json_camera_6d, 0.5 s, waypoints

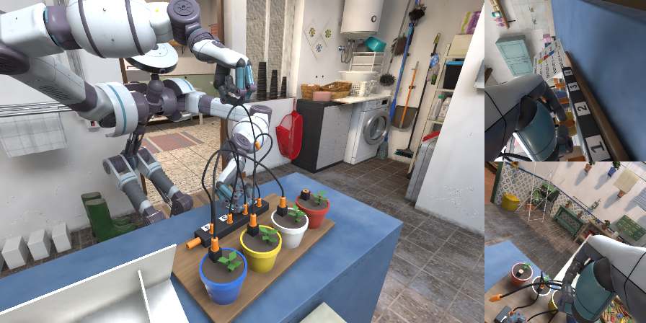R -13 -143 607, 14 95 28, 76 7 -64, 0, tips 24 48 134, 28 65 136, 9 55 79. L 13 135 684, 57 67 -47, 74 -17 65, 0, tips 23 -44 132, 27 -69 135, 9 -56 78. Base. Camera 455, 0 -92 -39
{"right": {"position": [-0.013, -0.143, 0.607], "rotation": [0.629, -0.300, 0.717, 0.765, 0.074, -0.640], "gripper": 0.000, "thumb": [0.024, 0.048, 0.134], "index": [0.028, 0.065, 0.136], "middle": [0.009, 0.055, 0.079]}, "left": {"position": [0.013, 0.135, 0.684], "rotation": [-0.354, 0.722, 0.594, 0.739, -0.173, 0.651], "gripper": 0.000, "thumb": [0.023, -0.044, 0.132], "index": [0.027, -0.069, 0.135], "middle": [0.009, -0.056, 0.078]}, "base": [0.000, 0.000, 0.000]}

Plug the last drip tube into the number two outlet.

{"right": {"position": [-0.011, -0.141, 0.607], "rotation": [0.629, -0.302, 0.716, 0.765, 0.079, -0.639], "gripper": 0.000, "thumb": [0.028, 0.071, 0.119], "index": [0.033, 0.044, 0.121], "middle": [0.009, 0.055, 0.079]}, "left": {"position": [0.016, 0.150, 0.690], "rotation": [-0.354, 0.717, 0.600, 0.739, -0.179, 0.650], "gripper": 0.001, "thumb": [0.027, -0.063, 0.122], "index": [0.032, -0.051, 0.124], "middle": [0.009, -0.055, 0.080]}, "base": [0.000, 0.000, 0.000]}
